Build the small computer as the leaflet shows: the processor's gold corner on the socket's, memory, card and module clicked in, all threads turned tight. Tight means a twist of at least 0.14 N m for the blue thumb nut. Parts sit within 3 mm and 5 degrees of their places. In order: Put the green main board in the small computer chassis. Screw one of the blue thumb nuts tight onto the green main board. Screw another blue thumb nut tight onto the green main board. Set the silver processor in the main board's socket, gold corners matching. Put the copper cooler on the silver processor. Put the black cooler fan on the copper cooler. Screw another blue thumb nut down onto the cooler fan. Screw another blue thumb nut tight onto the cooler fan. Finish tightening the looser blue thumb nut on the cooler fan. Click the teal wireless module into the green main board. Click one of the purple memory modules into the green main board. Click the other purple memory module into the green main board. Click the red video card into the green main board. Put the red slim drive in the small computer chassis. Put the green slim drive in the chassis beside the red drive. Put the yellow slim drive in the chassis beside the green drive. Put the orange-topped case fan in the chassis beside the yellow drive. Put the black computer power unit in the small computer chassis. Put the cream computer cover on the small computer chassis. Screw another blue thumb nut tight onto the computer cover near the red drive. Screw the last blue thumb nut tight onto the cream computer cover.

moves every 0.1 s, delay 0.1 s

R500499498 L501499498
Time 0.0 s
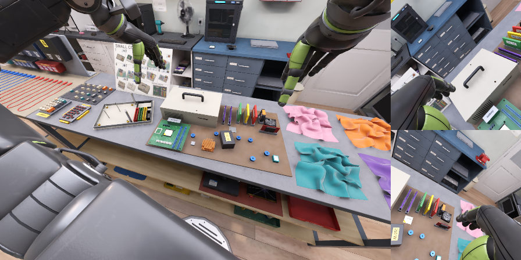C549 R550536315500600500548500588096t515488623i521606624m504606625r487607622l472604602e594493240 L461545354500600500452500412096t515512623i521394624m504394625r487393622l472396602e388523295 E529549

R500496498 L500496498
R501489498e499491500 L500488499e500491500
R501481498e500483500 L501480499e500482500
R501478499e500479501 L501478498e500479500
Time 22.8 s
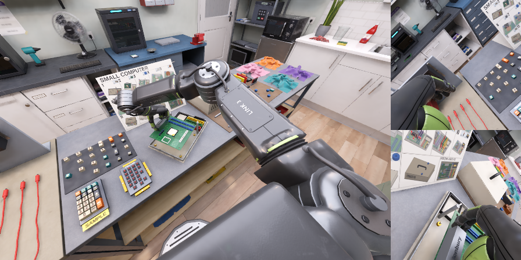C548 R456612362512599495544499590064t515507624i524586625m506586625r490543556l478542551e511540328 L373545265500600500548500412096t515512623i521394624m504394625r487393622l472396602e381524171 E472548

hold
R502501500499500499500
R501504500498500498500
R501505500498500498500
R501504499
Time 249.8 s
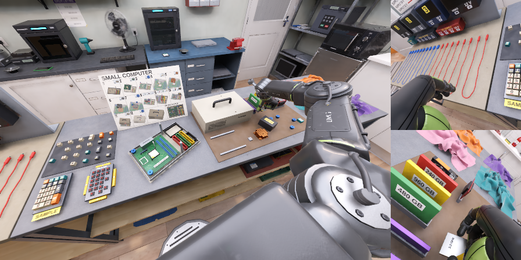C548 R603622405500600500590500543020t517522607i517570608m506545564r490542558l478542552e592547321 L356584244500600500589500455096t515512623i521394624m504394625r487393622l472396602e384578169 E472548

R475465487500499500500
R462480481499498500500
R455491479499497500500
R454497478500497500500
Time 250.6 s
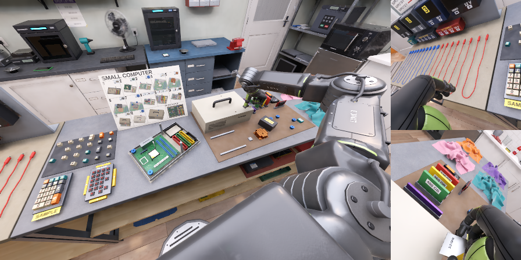C548 R569609389501600500587499550020t517522607i517570608m506545564r490542558l478542552e594543319 L356584244500600500589500455096t515512623i521394624m504394625r487393622l472396602e384578169 E472548

R453500477499497500500
R453499477499497500500e481493513
R453499477500497501500e478494514
R453499477500497501500e476494514
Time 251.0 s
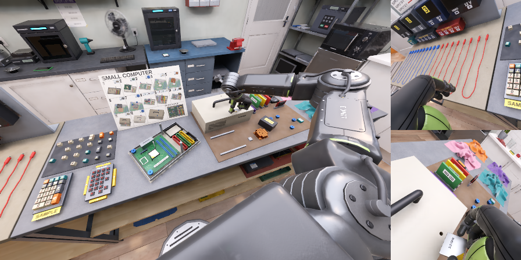C548 R548609379501600500584499554020t517522607i517570608m506545564r490542558l478542552e586541325 L356584244500600500589500455096t515512623i521394624m504394625r487393622l472396602e384578169 E472548

R454500477499497500500e471492515
R454499477499497500500e468492515
R455499477499497500500
R454500477500497501500
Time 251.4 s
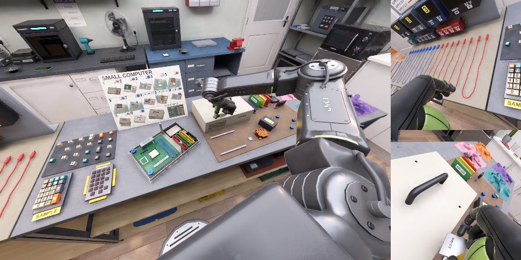C548 R527609370501600500582500557020t517522607i517570608m506545564r490542558l478542552e573538331 L356584244500600500589500455096t515512623i521394624m504394625r487393622l472396602e384578169 E472548

R454500478500497501500
R454499477499497500500
R455499478499497500500
R455499478500497500500e455495505
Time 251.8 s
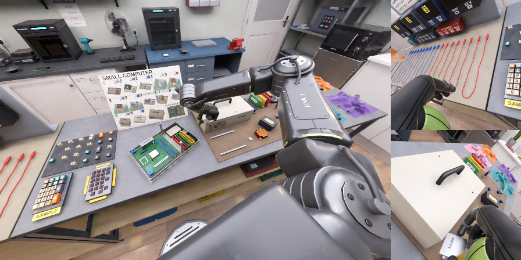C548 R507609360501600500579500561020t517522607i517570608m506545564r490542558l478542552e556539335 L356584244500600500589500455096t515512623i521394624m504394625r487393622l472396602e384578169 E472548

R454499477500497501500e453491502
R454499478500497501500e451488498
R456499478500497500500e452491495
R455499478500497500500
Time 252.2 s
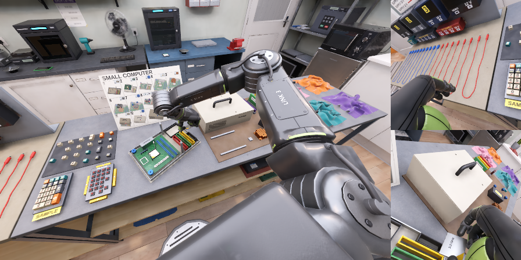C548 R486609350501600500576500565020t517522607i517570608m506545564r490542558l478542552e534534335 L356585244500600500589500455096t515512623i521394624m504394625r487393622l472396602e384578169 E472548

R455499478499497501500t499503499i501494498r500501499e454498490
R456499478499497501500e454495486
R455498478500497501500e454498483
R456501478500497500500
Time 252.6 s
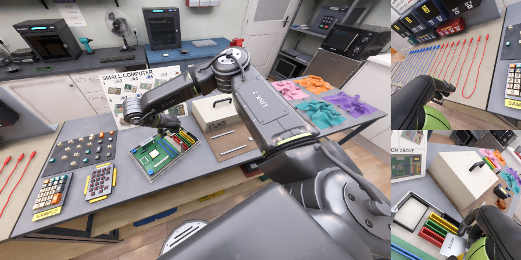C548 R465609340501600499573500568020t516522607i517570608m506545564r490542557l478542552e514533329 L356584244500600500589500455096t515512623i521394624m504394625r487393622l472396602e384578169 E472548

R462513480500497500500
R470526485e470533488
R484537492500499501500e485548496
R496543498e497551499
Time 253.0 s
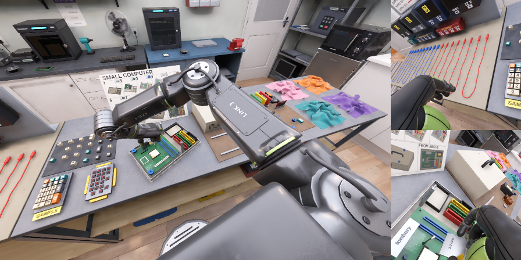C548 R450617333501600499571500570020t516522607i517570608m506545564r490542557l478542552e502547324 L357584244501600500589499455096t515512623i521394624m504394625r487393622l472396602e385578169 E472548

R502536500e499538498
R503525500e501525498
R502512499
hold
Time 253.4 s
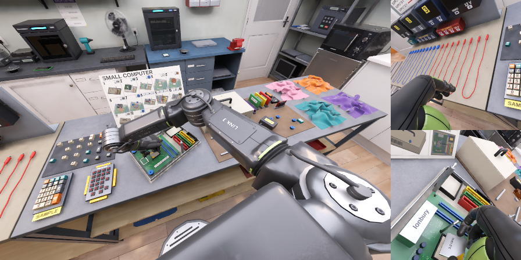C548 R449632332501600499571500570020t516522607i517570608m506545564r490542557l478542552e502559323 L357584244500600500589500455096t515512623i521394624m504394625r487393622l472396602e384578169 E472548

hold
hold
hold
hold
R502499500
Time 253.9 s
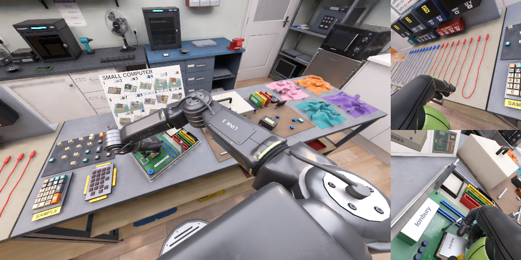C548 R450632333501600499571500570020t516522607i517570608m506545564r490542557l478542552e502559323 L356584244500600500589500455096t515512623i521394624m504394625r487393622l472396602e384578169 E472548

hold
R502499500
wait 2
R501502498
R501504497500499501500
hold
